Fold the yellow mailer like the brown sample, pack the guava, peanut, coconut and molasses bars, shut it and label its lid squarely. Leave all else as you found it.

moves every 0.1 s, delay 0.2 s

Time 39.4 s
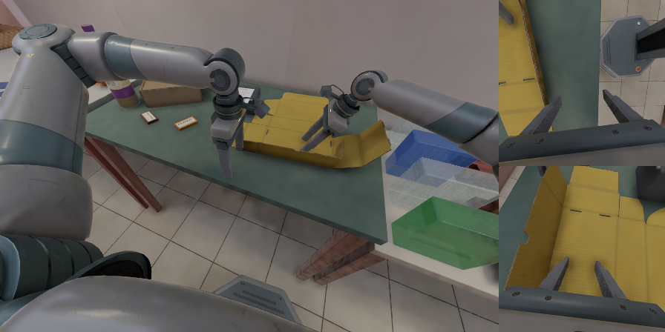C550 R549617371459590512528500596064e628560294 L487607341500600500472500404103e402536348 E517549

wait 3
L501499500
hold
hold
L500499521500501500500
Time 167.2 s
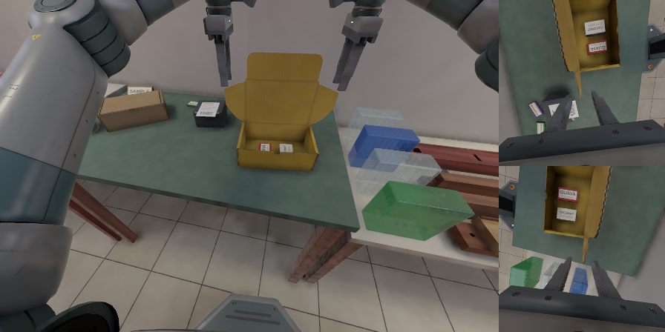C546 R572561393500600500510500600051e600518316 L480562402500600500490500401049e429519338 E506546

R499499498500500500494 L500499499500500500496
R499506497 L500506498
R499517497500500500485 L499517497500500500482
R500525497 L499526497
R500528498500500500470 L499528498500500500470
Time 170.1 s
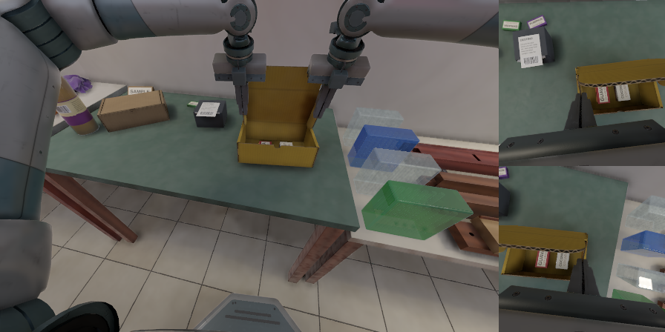C546 R553577373504595531599501486002e618513304 L494578379503595531600499493002e412514334 E506546

R500528485521499497500 L497527485522501499500e494506501
R500526487520499498500 L498525487521501498500
R499522490517500498500 L498521490517500498500
R499517492513500499514 L499516493513500498500
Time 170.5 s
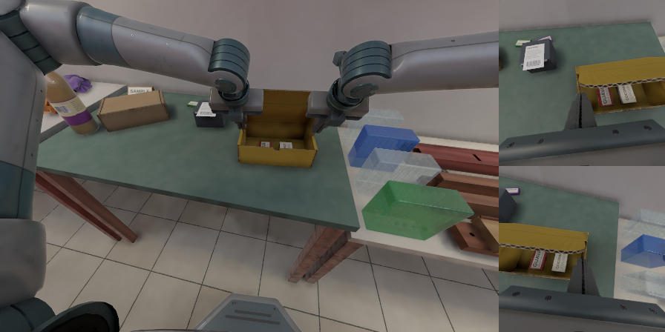C546 R553587367507580559599501488002e626517298 L493587374506580559600499491002e406515332 E506546

R499510495508500500500e499510505 L499510495508500499500
R499503496504500500511 L500505497504500499500
R499496494
R498492491 L500500498
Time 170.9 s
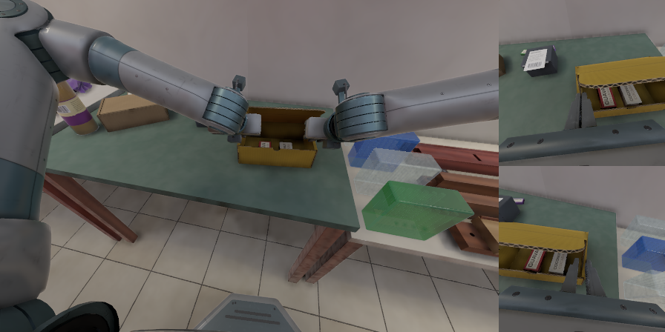C546 R552592365507570571599501489018e627523300 L493593371507570571600499491002e407520334 E506546

R498486484
R497479477500500500494
R509477477498501500500
R527480483496500500507e526492468
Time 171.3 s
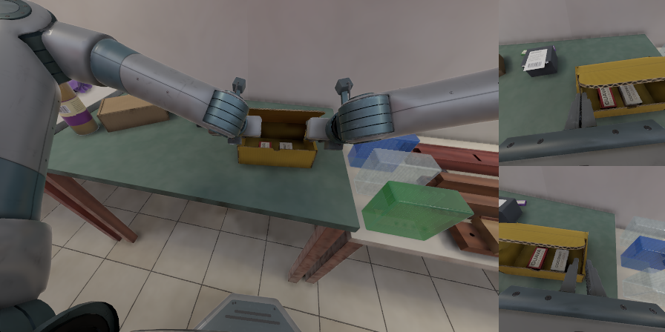C546 R552589361507569572599501489017e628521299 L493593371508569572600499491002e408520334 E506546

R534478492492494496500e532490459
R526468498487484490500
R514457501483476485508
R508452502480472483500
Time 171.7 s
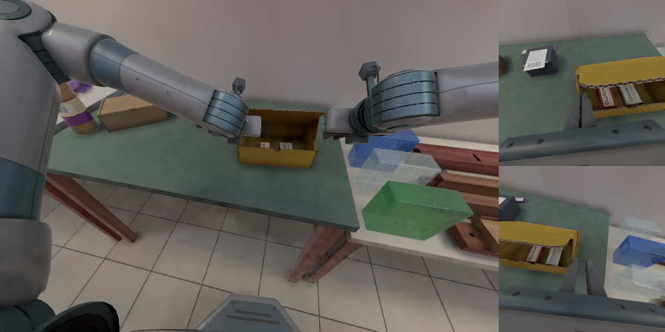C546 R561581356506574567600498493019e635517289 L493593371508569572600499491002e408520334 E506546

R504452503480469482516
R498456507481466482500
R490464513483463482524
R479474520486460483500
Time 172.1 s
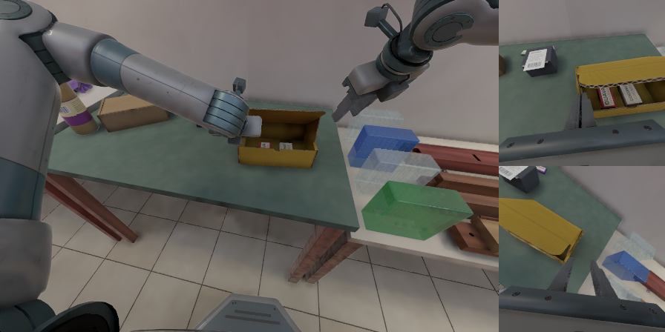C546 R564564357503587549593480531043e636508281 L493593371507569572600499491002e408520335 E506546

R472483525488457484523e461492536
R468488527489456485500e457495538
R466490527490457486519e453498539
R463495525491460488500e451501539
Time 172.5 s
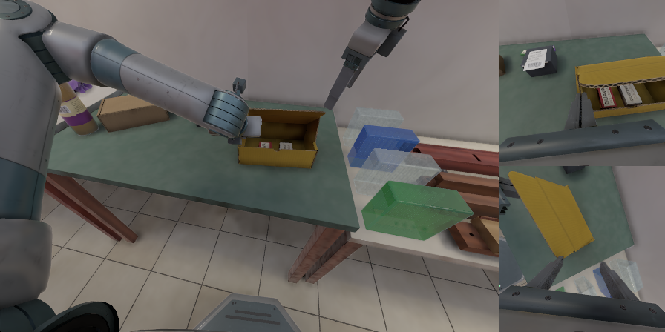C546 R557555365501595533560474576090e625503290 L493593371507569572600499491002e408520334 E506546

R462501520492467490500
R465509511496479494500
R473514503499491497500
R485511499
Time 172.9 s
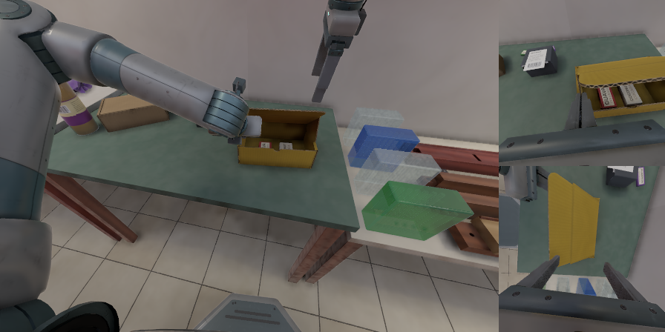C546 R546554373501598522518478596109e608502303 L493593371508569572600499491002e408520334 E506546

hold
hold
hold
R498502504 L500499498500499500514
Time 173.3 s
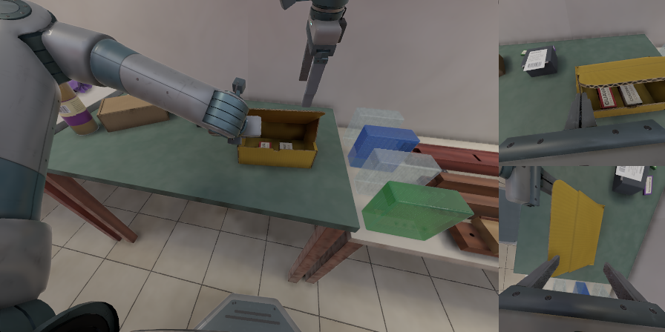C546 R538558374502598521510479597109e603503307 L493593371508569572600499491002e408520334 E506546

R496504507501499500500 L500497497500499500516
R497504507 L499494494
L499489490
L498482481e499485494
L495477476499500500494e496481490
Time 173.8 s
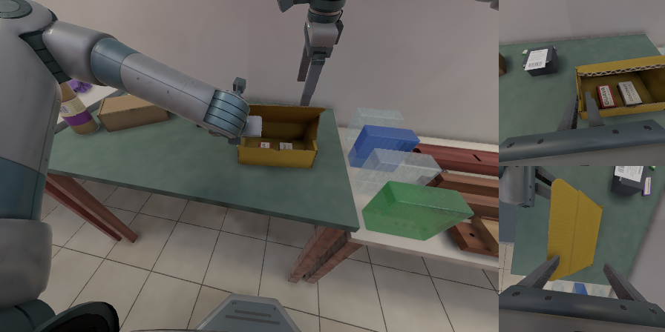C546 R538559376502598521509479597109e602504308 L493592370507569572600499491018e408520334 E506546

L480478482498500500500e477485485
L466483495495501501497e456492479
R499499499 L465490514491510503500e444497473
L475496528487519505500e446505475
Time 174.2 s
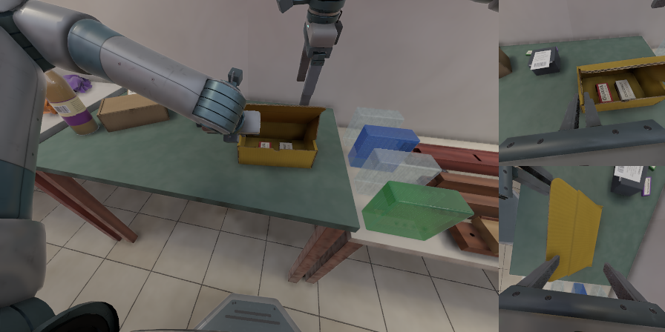C546 R537559377502598522509478597109e601504309 L490585364507570571600499491012e405513331 E506546

R498505494 L483497537485525505500e458504478
R499514487502500500500 L487497538485527505500e472506485
R499522481503500500500 L488496537486527505500e484508494
R500525479504500500500 L491498536487528504492
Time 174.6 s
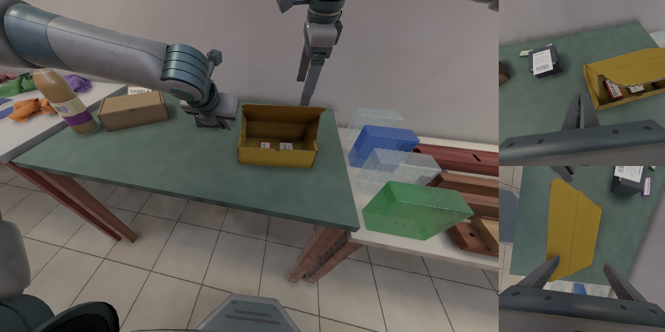C546 R537559376502598522509478597109e602504309 L480583372515580558596501473008e387513322 E506546

R500527480503500500500 L496500538489529504500
R499529481503500500500e510507498 L500503539491531503500e514538525
R499533482503500500500 L513509540495536501500e524548532
R499537483504500499500 L528517541499540498500e535559537
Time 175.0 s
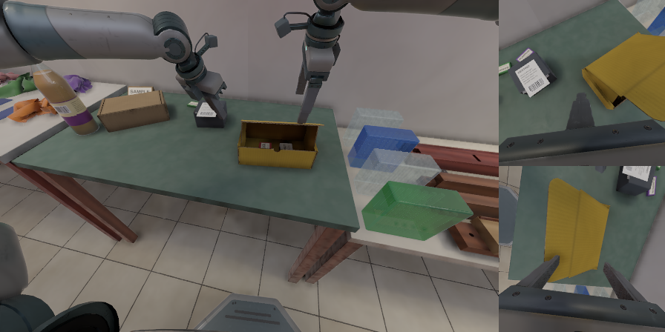C546 R537568370502597526509474596109e608507307 L476583386527590535581499441000e384518322 E506546

R499540485504500499500 L540522540503542495500e546565538
R500540488504500500500 L544523538505541494500e557567536
R500537491504500500519 L544524534506538493500e565557531
R500528495503500500500 L548524527505533493500
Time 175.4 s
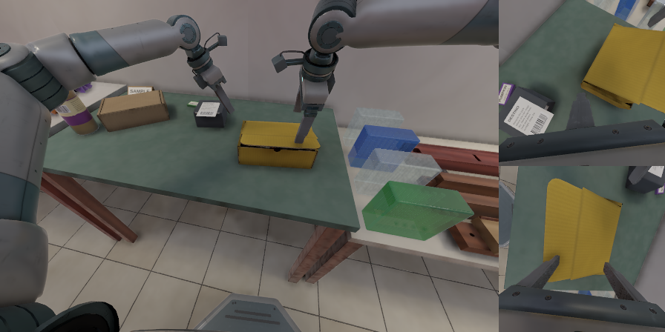C546 R536581364503595531509469595109e611510307 L485588401541590515544495411000e395537334 E506546

R500519498503499500500 L552523521505529494500
R500514501503499500500 L559520511504521496500
R501515503504500499500 L567519500504512498500
R501515505504500499500 L571518492503505500500
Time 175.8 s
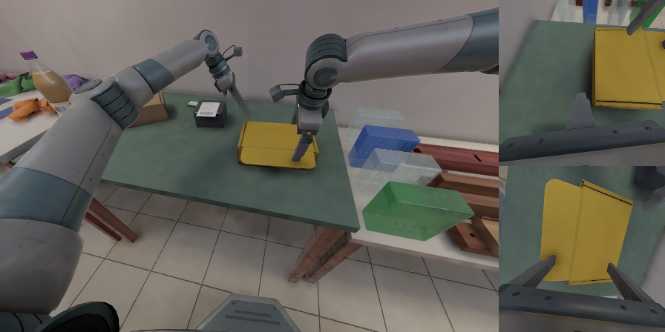C546 R536593362503594535509465593128e612514308 L501597412552585498501497400000e420553343 E506546

R501515506504500499500 L569517488e554506501
R501513506 L556513483e537505500
R501510505 L537509477e511507500
R501499499500500500500 L519504477e493505500
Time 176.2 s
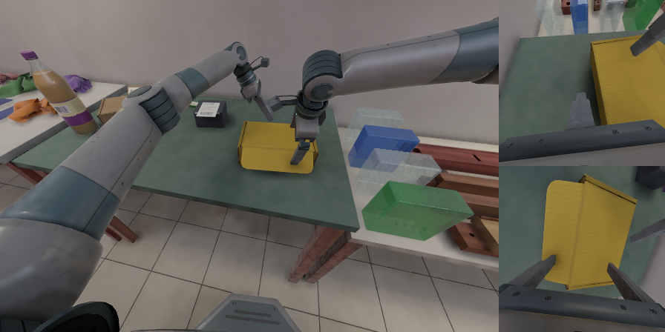C546 R536598364504592539509461592128e612517310 L526604412553585494490499401000e442557345 E506546

R499484488497500500500 L506501485
R499467480492500500500
R498452476487500501500
R498445479484500501500e495476490
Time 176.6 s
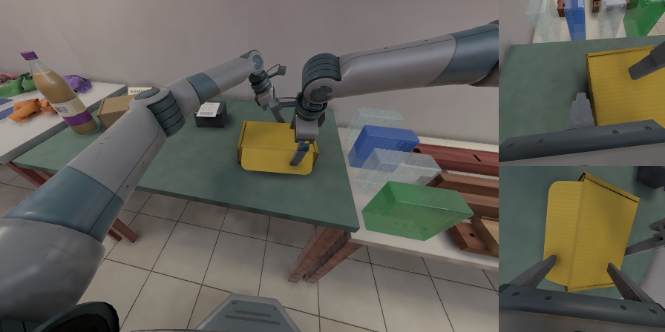C546 R536598363503593537509463592128e612517309 L536607404553585495490500400000e443558345 E506546

R498447485484500502500e491479494
R497453492485500502500
R498462496487500501500
R499474498491500501500
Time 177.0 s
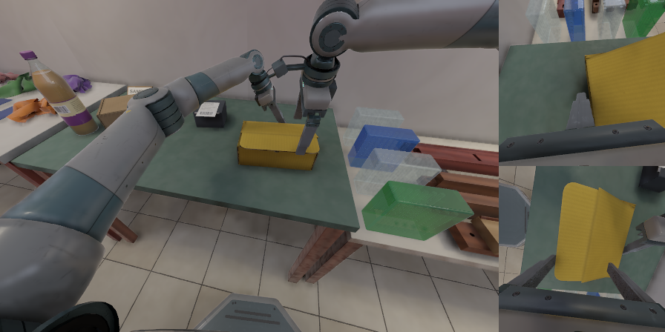C546 R536580356502598520510480597128e611508306 L536606404553585495490500400000e442558345 E506546

R500487499495500500500
hold
hold
R499499499
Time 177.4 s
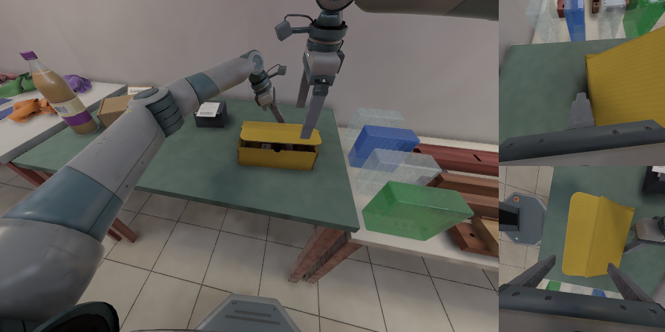C546 R535570355500600508510492599128e608506306 L536606404553585495490500400000e442558345 E506546

hold
hold
R502514501498501500500 L504499494500501500500
R504529503496501500500 L508499490500503500500
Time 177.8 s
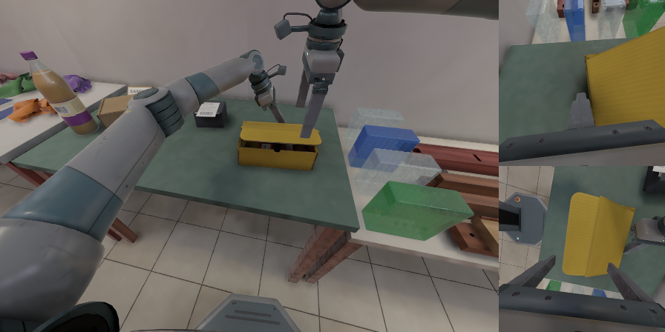C546 R535569355501600507510493599128e607506306 L536606404553585495490500400000e442558345 E506546

R505537504495502501500e501521511 L508500491
R504532504496502501500e500519510 L504500495
R502520506497501501500e498513508
R501509509499500500500e496509507
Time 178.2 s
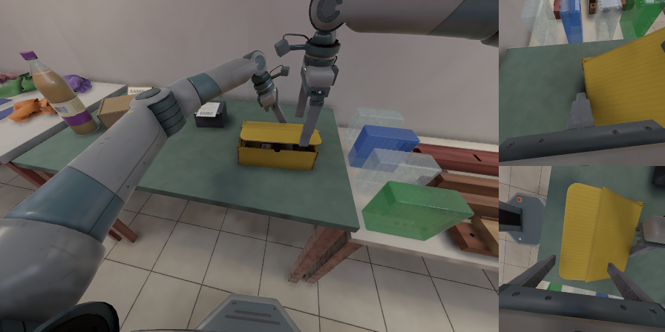C546 R537579356500600502512498599128e608510308 L538607402552585493488500401000e443558345 E506546

R500506509503500499500
R500508508507500499500
R501510509510500499500
R502509512512500499500
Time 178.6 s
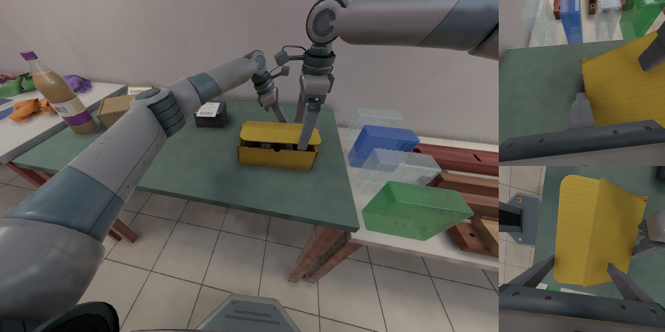C546 R537583359500600501512499599128e607514310 L538606402553585494488500401000e443558345 E506546

R502509516512500499500
R502508520511501499500
R502509523
R502509526504500499485
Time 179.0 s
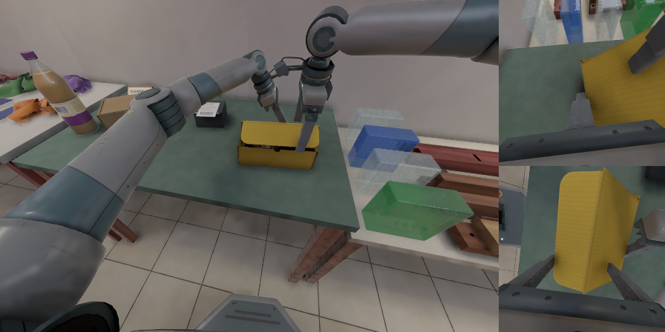C546 R538587363501599514512486598128e609514310 L538606402553585494488500401000e444558345 E506546

R502510525503500499500
R502510522504500499476 L500500497
R502514514506500500500e498507504
R501519506506500500493
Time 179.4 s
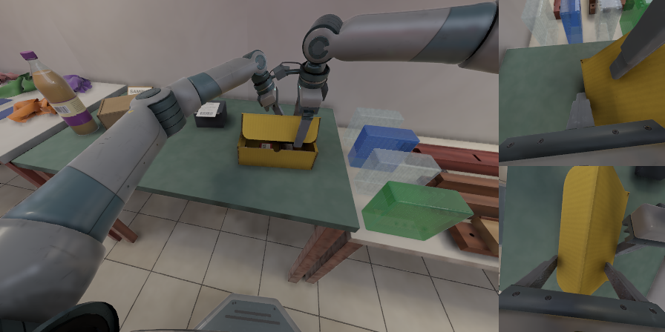C546 R539590373503598521512479597104e608517312 L538606402552585494488500401000e444558345 E506546

R501515502503500500500
R500515498496501500497
R500513496490501501500
R500513494485500502500
